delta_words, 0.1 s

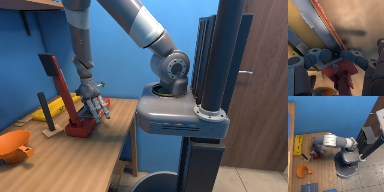R -292 432 713, -1 100 0, 75 0 -67, 18, tips 0 -22 158, 30 105 171, 0 20 160, -30 106 171. Base. Camera 511, 0 43 90, 100 1 0

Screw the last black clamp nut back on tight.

R left 1 near 2 cw 12 open 2t500498500i500505497m500502500r500505497 B500500500
